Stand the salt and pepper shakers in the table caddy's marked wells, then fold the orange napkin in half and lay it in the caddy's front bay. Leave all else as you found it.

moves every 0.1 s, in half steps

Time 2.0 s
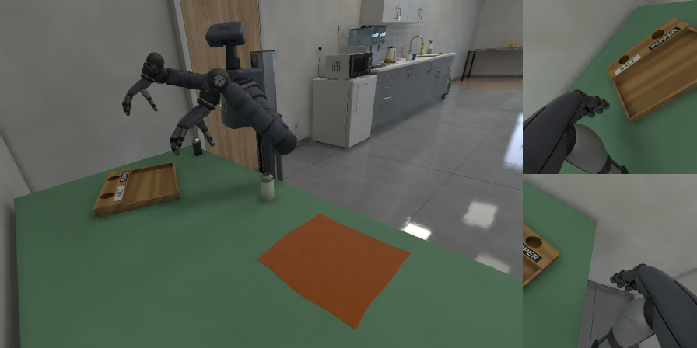C525 R365549543500600500408500461096t515488623i521606624m504606625r487607622l472604602e363518628 L443565452500600500592500539096t515512623i521394624m504394625r487393622l472396602e518574474

hold
B498500506
B493500521
L503500500 B488500538
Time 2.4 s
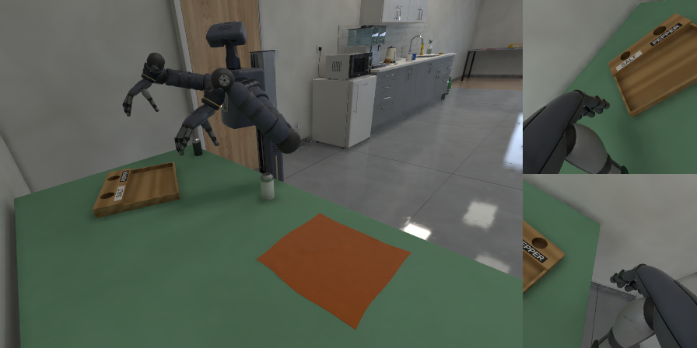C525 R368550540500600500409500458096t515488623i521606624m504606625r487607622l472604602e363518626 L449565452501600500591499542096t515512623i521394624m504394625r487393622l472396602e522574476

R507498498 L508498499 B486499546
B487499542
R500500500 B492500526
L493500502
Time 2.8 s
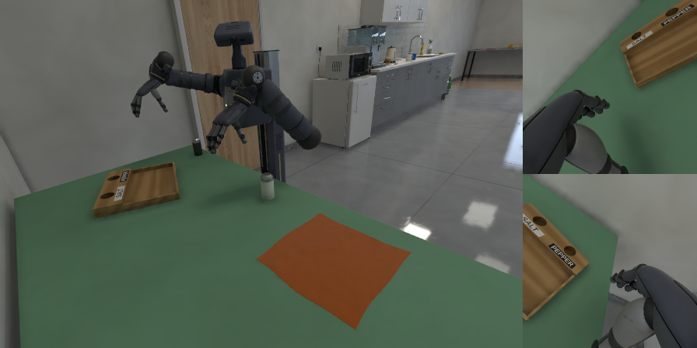C525 R381549530500600500414500449096t515488623i521606624m504606625r487607622l472604602e366518614 L471565451500600500586500551096t515512623i521394624m504394625r487393622l472396602e540574484

R492502504 L490500502
R493502502
hold
hold
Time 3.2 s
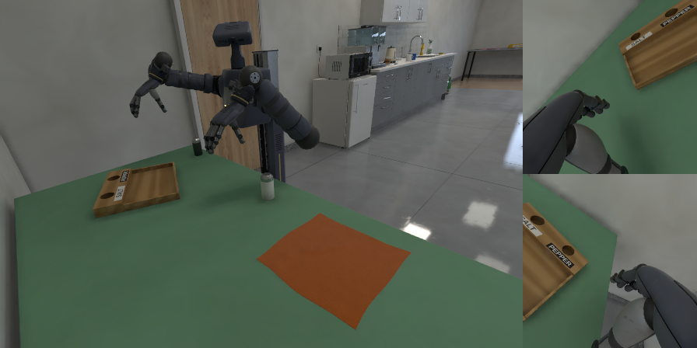C525 R380549531500600500414500449096t515488623i521606624m504606625r487607622l472604602e366518615 L469565451500600500586500551096t515512623i521394624m504394625r487393622l472396602e540574484

hold
hold
L494500508
L490500518
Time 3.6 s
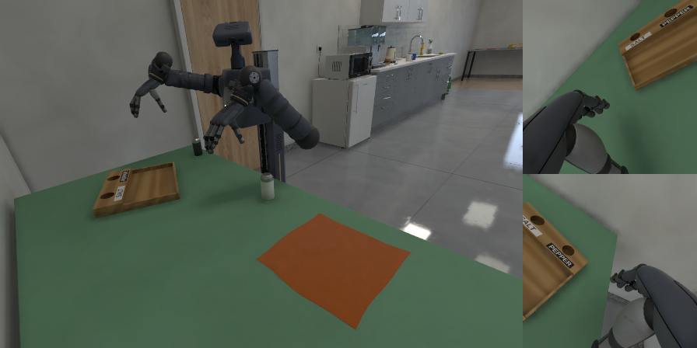C525 R379550531500600500414500449096t515488623i521606624m504606625r487607622l472604602e366518615 L468565452500600500586500551096t515512623i521394624m504394625r487393622l472396602e540574484

L484498528
L479498535
L479500532
L485500524
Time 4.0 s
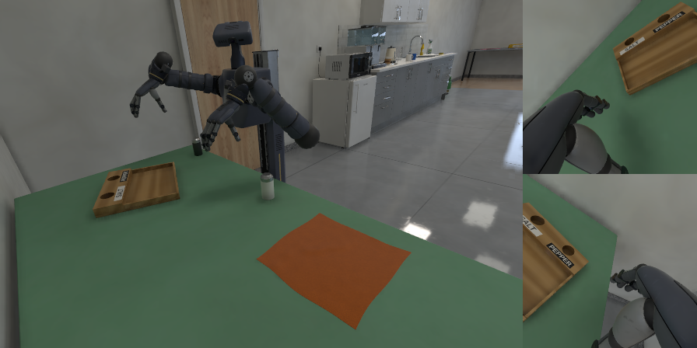C525 R379550531500600500414500449096t515488623i521606624m504606625r487607622l472604602e366518615 L464565459501600500586500551096t515512623i521394624m504394625r487393622l472396602e540573483

L494500513
L499500504
hold
hold
B498500496
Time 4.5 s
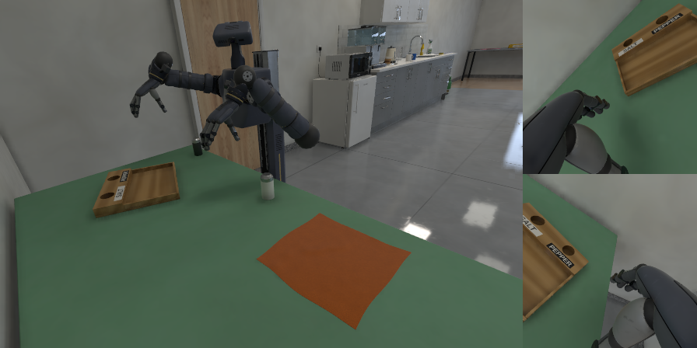C525 R379549531500600500414500449096t515488623i521606624m504606625r487607622l472604602e366518615 L464565460500600500586500551096t515512623i521394624m504394625r487393622l472396602e540573483

B492500486
B486500477
B487500479
hold
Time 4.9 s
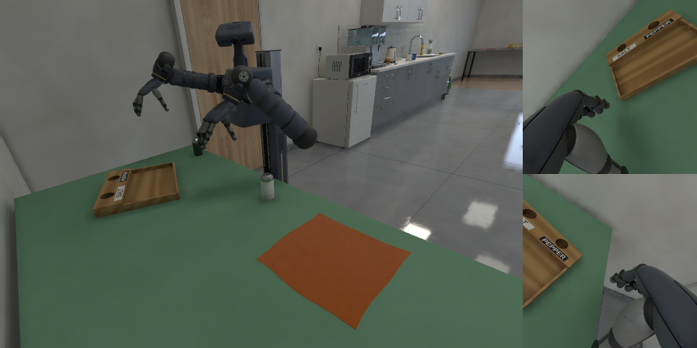C525 R380549539500600500412500453096t515488623i521606624m504606625r487607622l472604602e370518623 L461565464500600500588500547096t515512623i521394624m504394625r487393622l472396602e537573482

hold
hold
hold
hold
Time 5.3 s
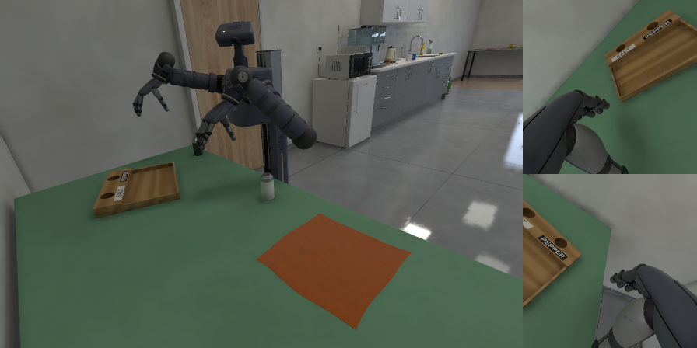C525 R380550538500600500411500453096t515488623i521606624m504606625r487607622l472604602e370518623 L460566463500600500589500547096t515512623i521394624m504394625r487393622l472396602e537573482

R513506506 L514502496500502500500
R525520508t500504501i500496501m500496500r500496500l500497502 L525510482500504500500t500496501i500504501m500504500r500504500l500503502
R546538510t500512501i500488501m500488500r500488500l500491505e501498498 L547518466500506500500t500489501i500512501m500512500r500512500l500509505e524522528
R566548518i500486501m500488500r500488500e505484497 L567522454500508500500t500489501i500514501m500512500r500512500e539516538
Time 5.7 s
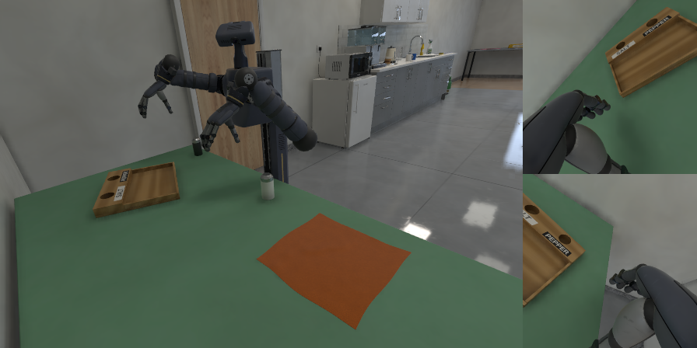C525 R385554540500600500411500453092t515493624i521600626m504601625r488601622l472601604e370519623 L465567459500600500590500544092t515507624i521400626m504399625r488399622l472399604e539577485

R579556524t500512500i500489500m500488500r500489500l501491504e512472492 L582526448500508500500t500488500i500511500m500512500r500512500l501509504e539516540
R583562525t500505501i500499500m500499500e512484479 L586528447500510500500t500494501i500501500m500501500r500506500e529520537
R581564521t501519500i500492500m500495500r500496500l500496502 L584530443500510500500t500481500i500508500m500505500r500504500l500504502e533508532
R579564521t500505500i500499500m500499500r500498500l500498501 L583530441498510499500t500496500i500501500m500501500r500502500l500502501e528500526
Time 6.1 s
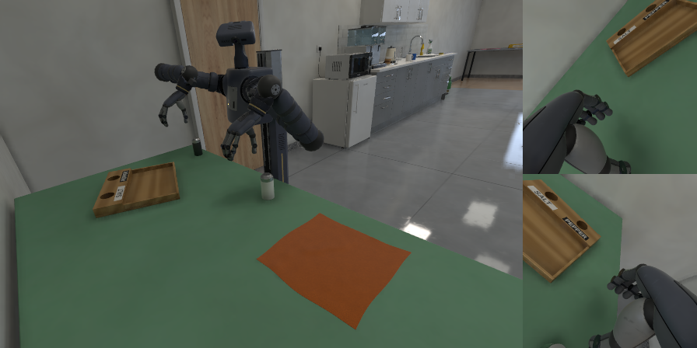C525 R402567544500600500411499454069t515507625i521589626m504592625r488590622l473592608e373516618 L483573448500600501593500538068t515493625i521411626m504408625r488410622l473408608e547580493

R577560523t500516499i500492500m500494500e523492457 L580528444498510499500t501485499i500508500m500506500e517502517
R571552520t499492500i500502500m500498500e526484456 L574524452498510499500t500507500i500498500m500502500e508502509
R553538515e519496464 L556518464498508499500m500501500
R532526508 L535512477
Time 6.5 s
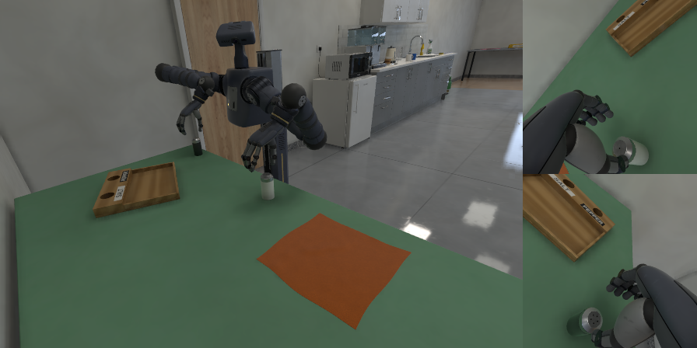C525 R417578548499600500411499453064t515509625i521587626m504588625r488589622l472590609e377516609 L498579437500600500595500531063t515491625i521413626m504412625r488411622l472410609e549580496

R513512506 L515504489t500504499
L504500498500500500500
hold
hold
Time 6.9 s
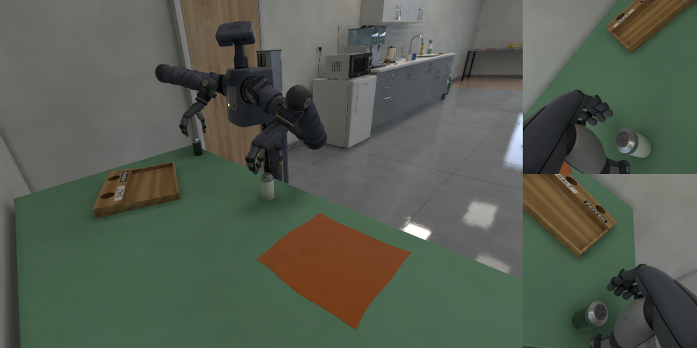C525 R419579549500600500411500453068t514505625i521588626m504588625r488589622l472590609e378516608 L500579436500600500595500531068t515495624i521412626m504412625r488411622l472410609e549580496

R498508499 L497508500
R498518499t501501500i500497500m500496500r500496500l500496500 L497516500t500495500i500503500m500504500r500504500l500504500
R499530502t501508500m500495500r500495500l500495500 L497530500t500494500m500505500r500505500l500505500
R499540502i500497500m500495500r500495500l500495500 L497540500t500494500i500503500m500505500r500505500l500505500
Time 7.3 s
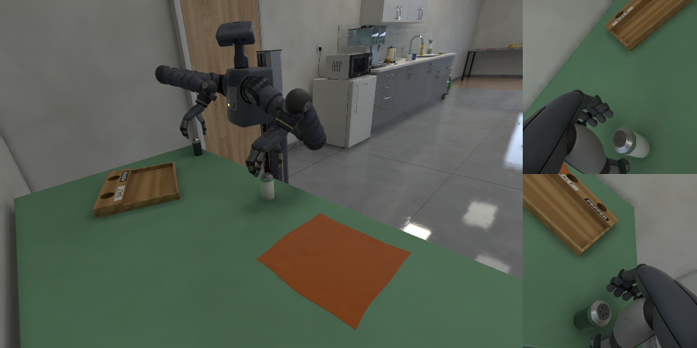C525 R418583549500600500411500454063t515507625i521586626m504585625r488586622l473586609e377518607 L500583435500600500595500531061t515491624i521414626m504415625r488414622l473414609e550581497

R500546500t500502500i500496500m500496500r500495500l500497500 L497546500t500496500i500504500m500504500r500504500l500503500
R500544500t500502500 L499544502
R499532502t500499500i500501500m500499500r500498500 L499536502t500499500i500499500m500501500
R499522502t500505499i500499499m500499499 L500522500t500494500i500502500m500502500
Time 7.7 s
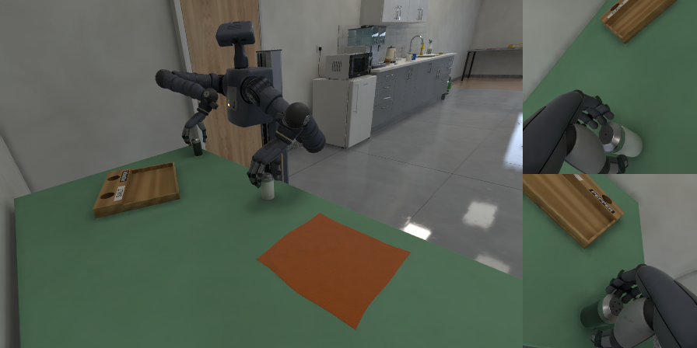C525 R418592549500600500411500453055t515512625i521583626m504581625r488581622l473583609e377523605 L500592436500600500595500531054t515487624i521417626m504419625r488418622l473417609e550585501

R500510500t500501500i500498500m500499500 L500510500t499500500m500501500
Rt500504499i500497500m500498500 Lt500496500m500502500
Rt500499500m500500501 Lt500503500m500499500
Rt500503500i500496500m500496500r500496500l500496500 Lt500497500i500504500m500504500r500504500l500504500
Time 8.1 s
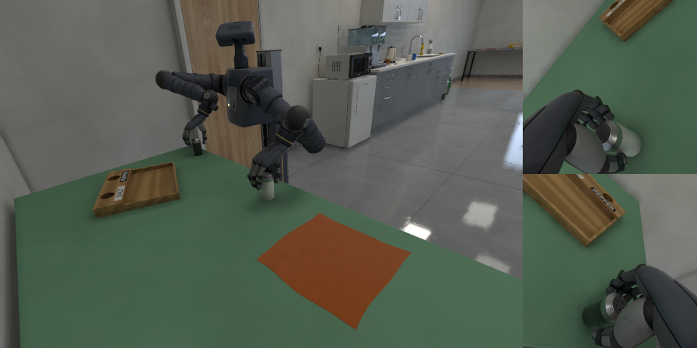C525 R418593549500600500411500453051t515514624i521581626m504580626r488581622l473583609e377524605 L500593435500600500595500531051t515485624i521419626m504420625r488418622l473417609e550586501

Rt500504500i500495500m500495500r500495500l500495500 Lt500496500i500505500m500505500r500505500l500505500
Ri500495500m500495500r500495500l500495500 Li500505500m500505500r500505500l500505500
Rt500504500i500495500m500495500r500495500l500495500 Lt500496500i500506500m500505500r500505500l500505500
Rt499504500i500495500m500495500r500495500l500495500 Lt500496500i500506500m500505500r500505500l500505500
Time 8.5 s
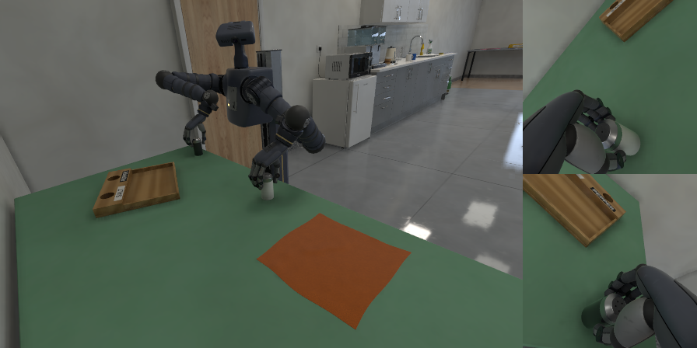C525 R418593549500600500411500453041t516519624i521575626m504575626r488575622l472577609e377524605 L500593435500600500595500531041t515481624i521425626m504426625r488424622l472423609e550586501

Rt499504500i500495500m500499500r500495500l500495500 Li500506500m500505500r500505500l500505500
Rt500499500i500494500r500495500l500495500 Lt500501500i500501500m500505500r500505500l500505500
Rt500504499i500498499m500498499r500495500l500495500 Lt500499500i500503500m500501500r500507500l500506500
Rt501511498i500495499m500496499 Lt501491499i500506499m500501499l500505500
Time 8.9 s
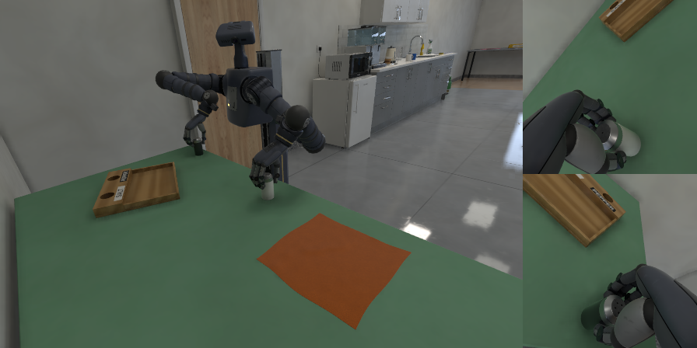C525 R418593549500600500411500453037t515519624i521572625m504573625r488568622l472570609e377524605 L499593435500600500595500531038t515482625i521428626m504430626r488433622l472431609e550586501

Rt501514498i500495499m500496499 Lt501484497i500508498m500502499
Rt501510498i500495499 Lt501483497i500509498m500503499
Rt501511498i500494499m500496499 Lt501483497i499510498m500505499r500502500l500502500
Ri499493499 Li499511498
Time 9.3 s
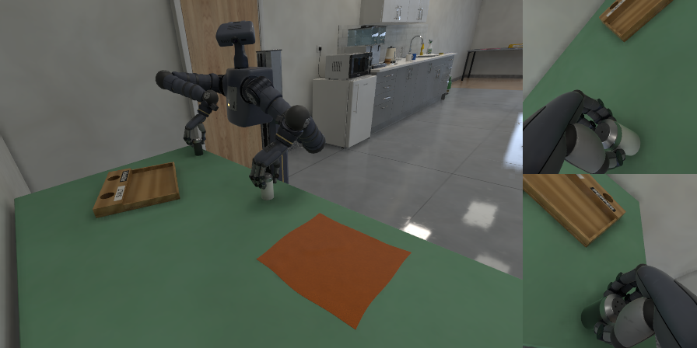C525 R418593549500600500411500453036t515521624i521572626m504572625r488567622l472569609e377524605 L500593435500600500595500531035t515479624i521428626m504429625r488435622l472433609e550586501

hold
Rt501512498 Lt501483496i500512497
Ri500493498m500495499 Lm500506498
Lt502482496e493508499
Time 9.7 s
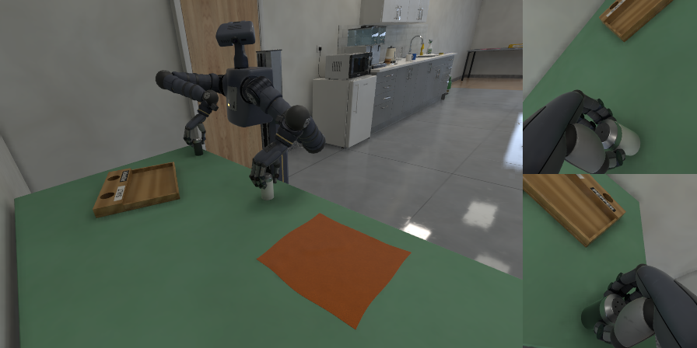C525 R418593549500600500411500453036t516521624i521572625m504572625r488567622l472569609e377524605 L500593435500600500595500531035t515479624i521429626m504430625r488436622l472434609e550586501

Rt501513497i500492498 Le481518495
Le474522494
R500494500t500514497 L499494502e475516492
R500484500 L499484502
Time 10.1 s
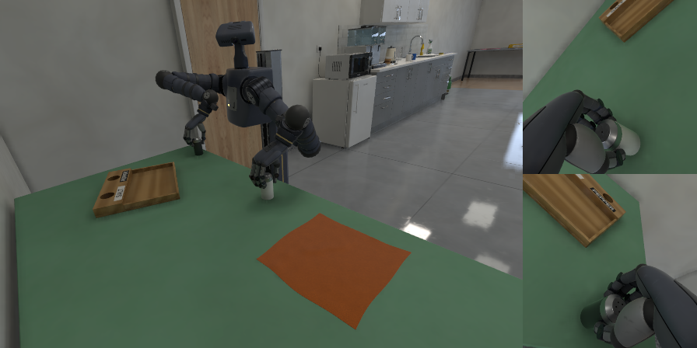C525 R418592549500600500412500453035t515522624i521572625m504572625r488567622l472569609e377524605 L499593436500600500595500531035t515479624i522429626m504430625r488436622l472434609e545589500

R500474500t500514497 L492472501
R500466503 L472462503
R500466503t501516496i500491498m501494498 L446462502
R499478502 L419472503
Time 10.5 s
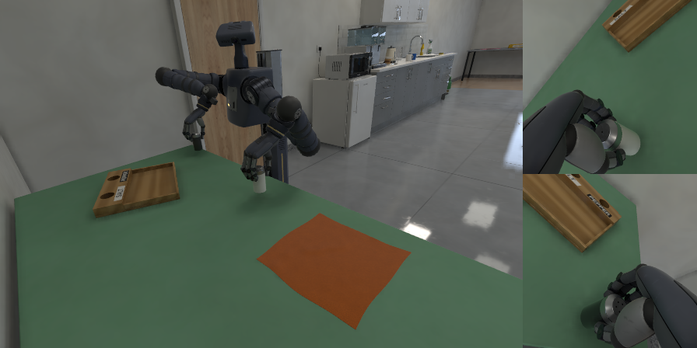C525 R419586549500600500412500453035t515522624i521572625m504572625r488567622l472569609e377520607 L491586436500600500595500531035t515479624i522429626m504430625r488436622l472434609e543587496

R498492499t501515497 L401482503
R498498499 L394488503
L391490503
L390490504
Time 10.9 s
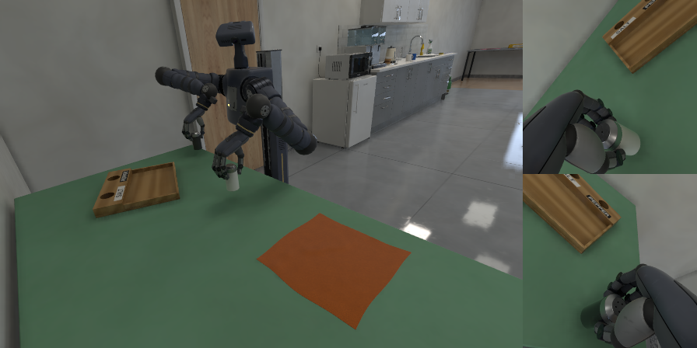C525 R418586549500600500411500453035t515522624i522572625m504572625r488567622l472569609e377519607 L469583437500600500595499531035t515479624i522429626m504430625r488436622l472434609e538581488

L390490504
L390490504
L394490503
L404492503
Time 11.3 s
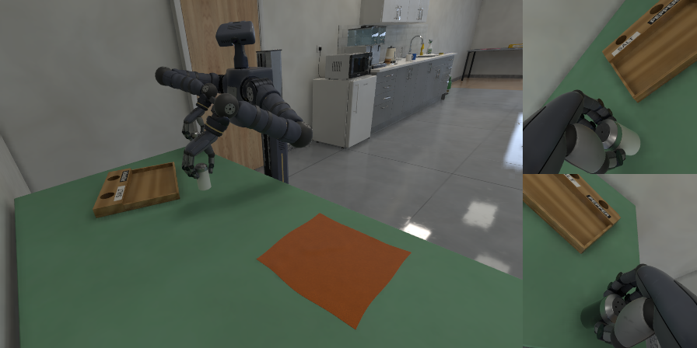C525 R418586549500600500411500453035t515522624i522572625m504572625r488567622l472569609e377519607 L448582438501600500595499531035t515479624i522429626m504430625r488436622l472434609e532570478

L412492505
L419494503
L422496500e434502476
L419498500e412540484
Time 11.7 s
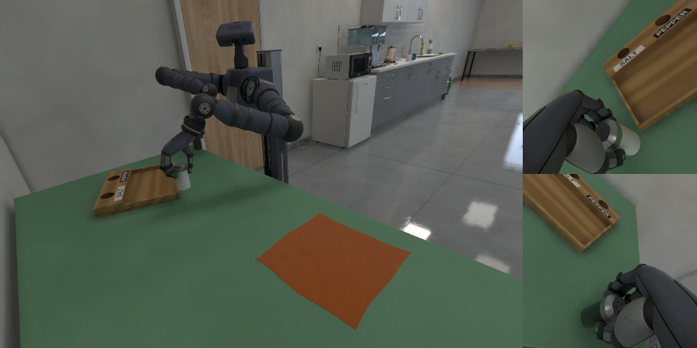C525 R418586549500600500411500453035t515522624i522572625m504572625r488567622l472569609e377519607 L429581439500600500595500531035t515479624i522429626m504430625r488436622l472434609e523562472

L407498503
L397498502
L391496506
L390496507
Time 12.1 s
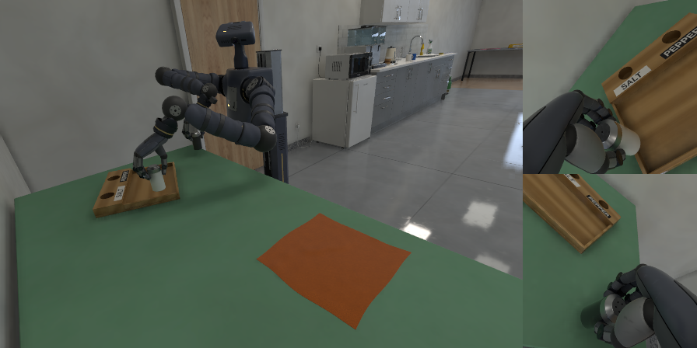C525 R418586549500600500411500453035t515522624i522572625m504572625r488567622l472569609e377519607 L407581440500600500595500531035t515479624i522429626m504430625r488436622l472434609e499569470

L390496504
L391498503
L392500504
L392500504
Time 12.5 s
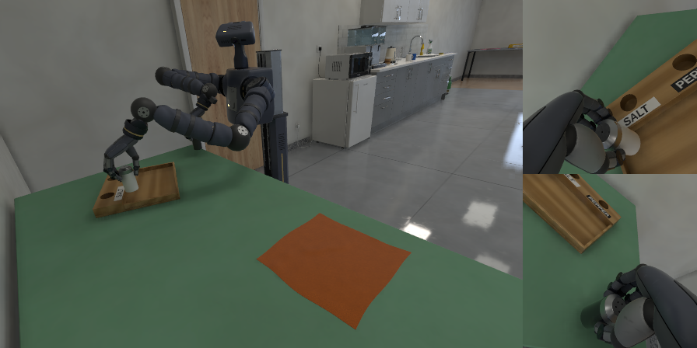C525 R418586549500600500411500453035t515522624i522572625m504572625r488567622l472569609e377519607 L384581441500600500595500531035t515479624i522429626m504430625r488436622l472434609e476567473

L395498504
L404498503
L425500503
Rt502516496i499491498 L452500502
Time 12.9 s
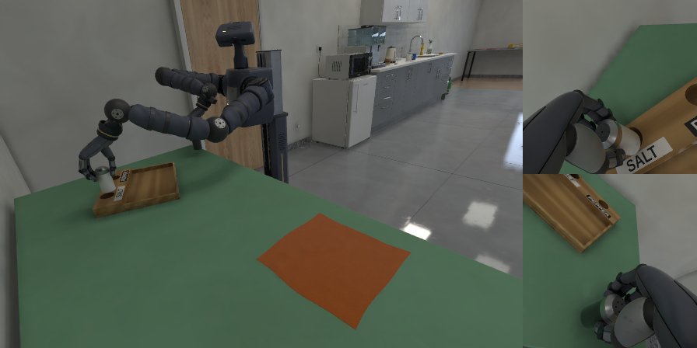C525 R418586549500600500411500453035t515522624i521572625m504572625r488567622l472569609e377519607 L365580442500600500595499531035t515479624i522429626m504430625r488436622l472434609e457560479

L477500499499500502500
hold
hold
hold
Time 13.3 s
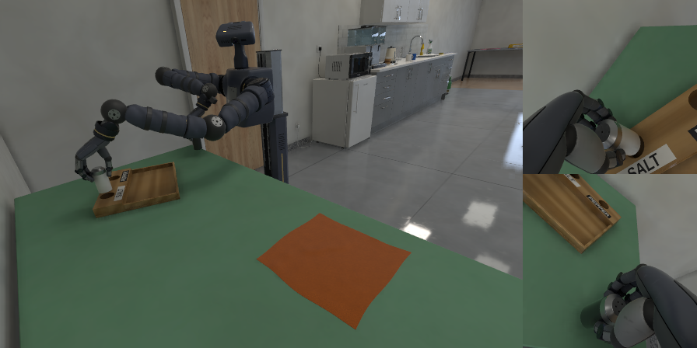C525 R418586549500600500412500453035t516522624i521572625m504572625r488567622l472569609e377520607 L363580442500600500595500531035t515479624i522429626m504430625r488436622l472434609e454558481

L501502498
L501504498
L503510497
L503518497
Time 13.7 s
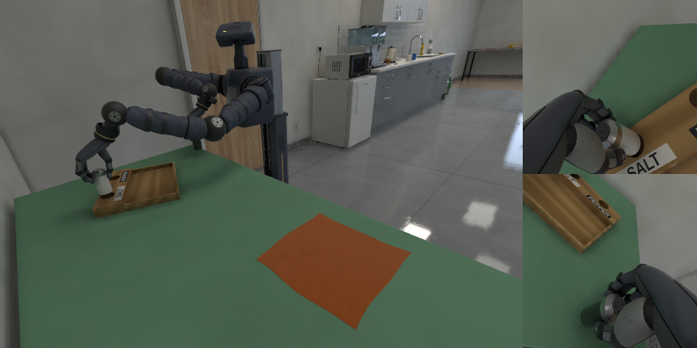C525 R418586549500600500411500453035t516522624i521572625m504572625r488567622l472569609e377520607 L364582442500600500595500531035t515479624i522429626m504430625r488436622l472434609e454559481

L501526498
L500532500
L500532500
L502528501
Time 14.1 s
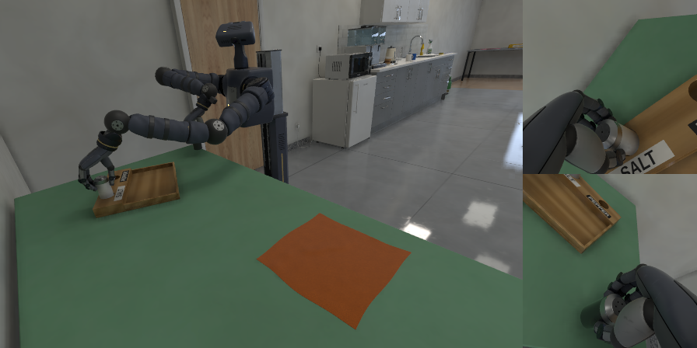C525 R418586549500600500411500453035t516522624i521572625m504572625r488567622l472569609e377520607 L364589441500600500595500531035t515479624i522429626m504430625r488436622l472434609e455562481

L502522501
L500514500
Rt500515497 L500506500
hold
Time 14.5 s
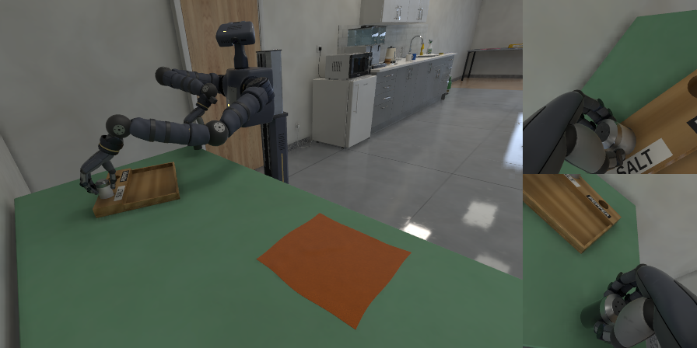C525 R418586549500600500411500453035t516522624i521572625m504572625r488567622l472569609e377519607 L364591441500600500595500531035t515479624i522429626m504430625r488436622l472434609e455564482

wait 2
Lt501491498i499506499m501503499
Lt500501500i500501500m500501500
Lt500501500i500499500m500499500r500498500l500498500
Lt500502500i500497500m500497500r500497500l500497500
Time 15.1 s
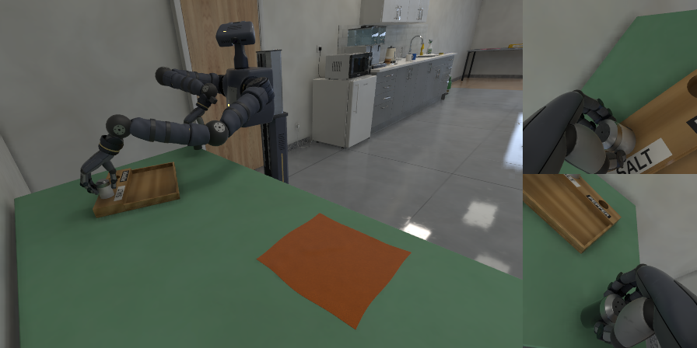C525 R418586549500600500411500453035t516522624i521572625m504572625r488567622l472569609e377520607 L364592441500600500595500531037t515481624i521428626m504429625r488436622l472434609e456564481

Lt500503500i500496500m500495500r500495500l500495500
Lt500505500i500494500m500493500r500489500l500489500
Lt500503500r500489500l500488500
Li500498500r500491500
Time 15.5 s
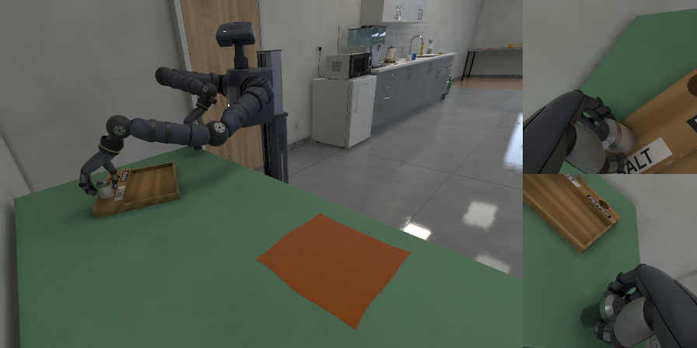C525 R418586549500600500412500453035t516522624i521572625m504572625r488567622l472569609e377520607 L364592441500600500595500531048t515485624i521422626m504422625r488425622l472423609e456564481

Lr500496500
L499500502
R500494500 L499492502t500507500i500493500m500493500r500492500l500492500
R502486501 L500478500t500509500i500490500m500490500r500490500l501492500
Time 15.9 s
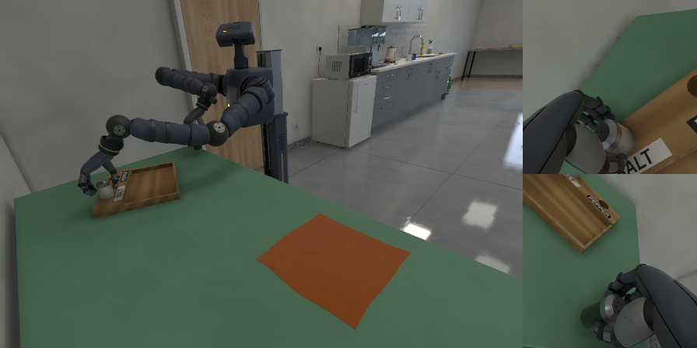C525 R418585549500600500412500453035t516522624i521572625m504572625r488567622l472569609e377519607 L364592441500600500595500531052t515487624i521420626m504420625r488419622l472417609e455564482

R502480501 L502454501t500508500l501495500
R502480501 L502430501
R500486500 L502428501l500498500
L499444502
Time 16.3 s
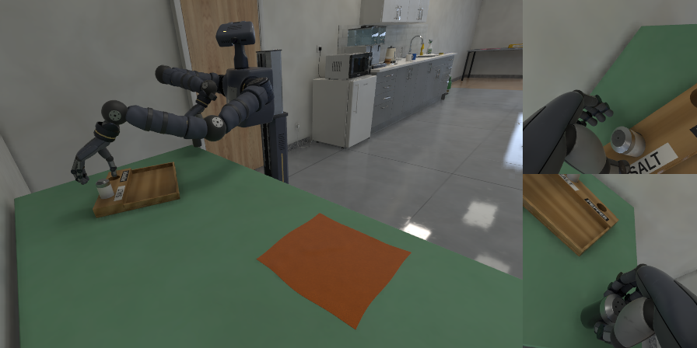C525 R418582549500600500411500454035t516522624i521572625m504572625r488567622l472569609e377517608 L364579441500600500595500531068t515495624i522412626m504412625r488412622l473411609e454558481

L499468502
L500486500
hold
hold
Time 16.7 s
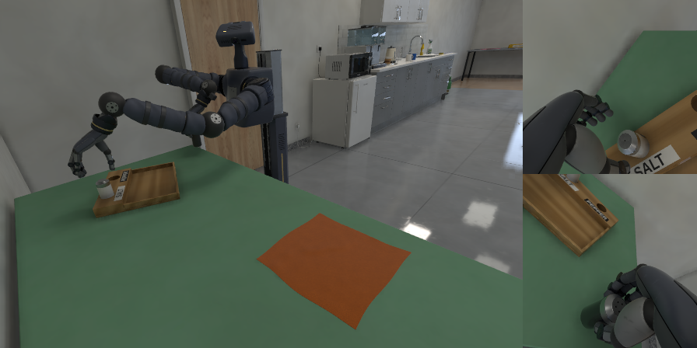C525 R418582549500600500411500453035t516522624i521572625m504572625r488567622l472569609e377517608 L364575441500600500595500531068t515495624i522412626m504412625r488411622l473411609e453555481

hold
B500500504
B500500514
B500500530
L503500497 B500500546
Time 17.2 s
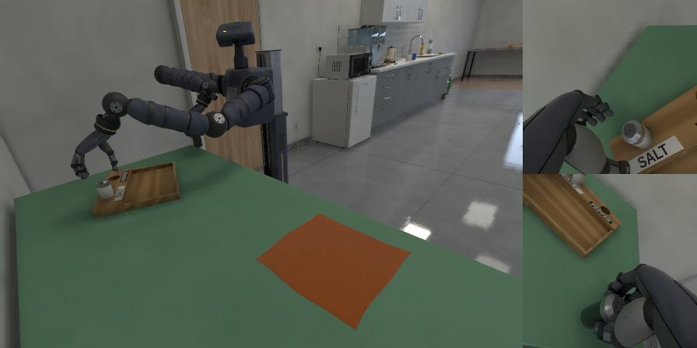C525 R421582546500600500413500450035t516522624i521572625m504572625r488567622l472569609e377517603 L370575437500600500594500534068t515495624i522412626m504412625r488411622l473411609e458555479

L507500495 B500500559
B500500567
R503498500 B500500571
L502498501 B500500571
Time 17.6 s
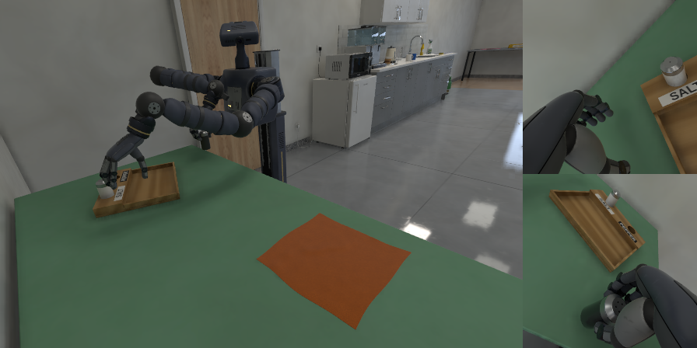C525 R434582534500600500425500434035t516522624i521572625m504572625r488567622l472569609e380517582 L405575417500600500586500552068t515495624i522412626m504412625r488411622l473411609e483556476

B501500567
B501500559
L497500500 B500500549
L496500502 B500500535
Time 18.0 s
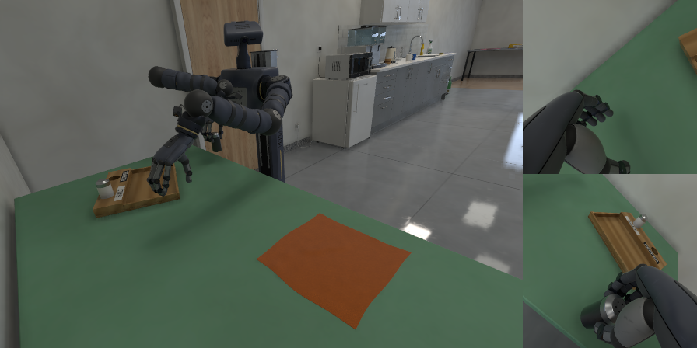C525 R447582525500600500438500422035t516522624i521572625m504572625r488567622l472569609e386517563 L441575405500600500575500566068t515495624i521412626m504412625r488411622l473411609e506556477

B500500519
R496500502 L495498503
L493500502
hold
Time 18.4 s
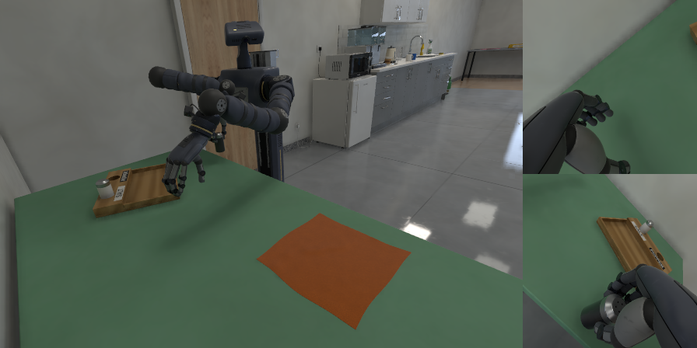C525 R450582524500600500440500420035t516522624i521572625m504572625r488567622l472569609e387517560 L447575404500600500573500569068t515495624i521412626m504412625r488411622l473411609e510556478

hold
R502498501
hold
hold
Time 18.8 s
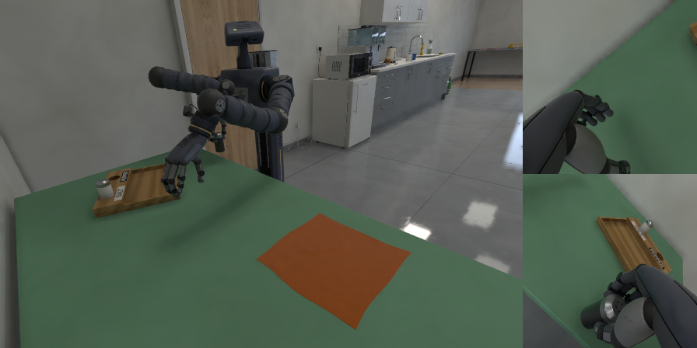C525 R450582524500600500440500420035t516522624i521572625m504572625r488567622l472569609e387517560 L447575404500600500573500569068t515495624i521412626m504412625r488411622l473411609e510555478

R487498494
R470498486
R445498472500498500500
R423498462
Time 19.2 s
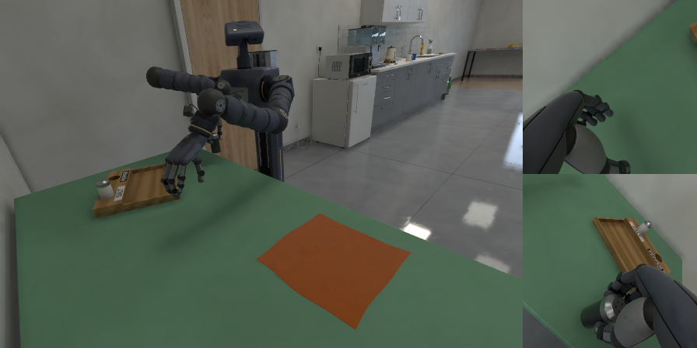C525 R446582522500600500440500420035t516522624i521572625m504572625r488567622l472569609e382518564 L447575404500600500573500569068t515495624i521412626m504412625r488411622l473411609e510555478

R409498456500498500500
R405498452
R405498452500498500500
R405496452
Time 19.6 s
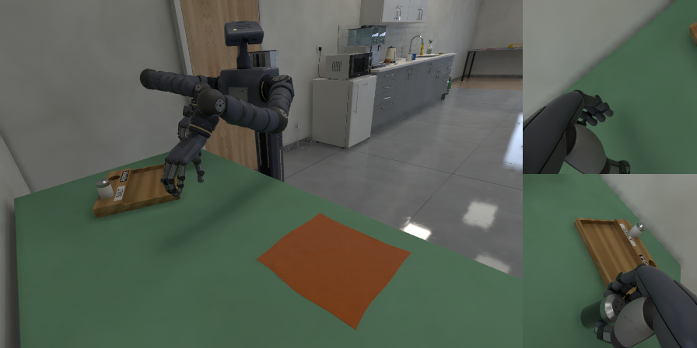C525 R423581512500600501442501419035t516522624i521572625m504572625r488567622l472569609e370520575 L447575404500600500573500569068t515495624i521412626m504412625r488411622l473411609e510555478

R405496452497496500500
R403498451
R403500451500498500500
R405498452500498500500
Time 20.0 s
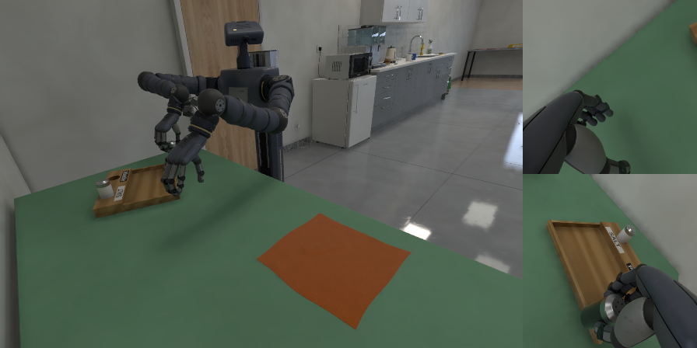C525 R402581501500600500444501417035t516522624i521572625m504572625r488567622l472569609e364523583 L447575404500600500573500569068t515495624i521412626m504412625r488411622l473411609e510555478

R405498452
R405498452499498502500
R405498452
R406498450497498500500
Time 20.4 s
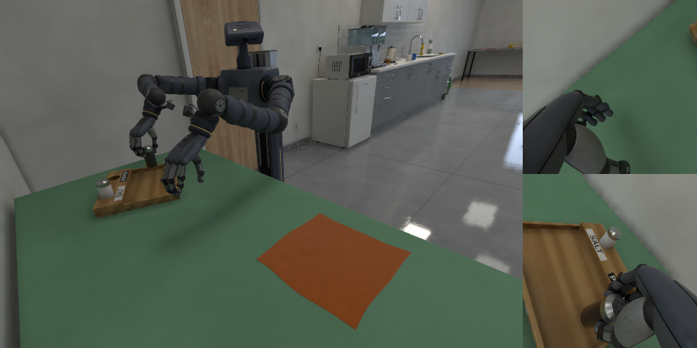C525 R384581493500600501445501417035t516522624i521572625m504572625r488567622l472569609e362526586 L447575404500600500573500569068t515495624i521412626m504412625r488411622l473411609e510555478

R406498450497496500500
R407498452
R409498453500498500500
R418498458500498500500
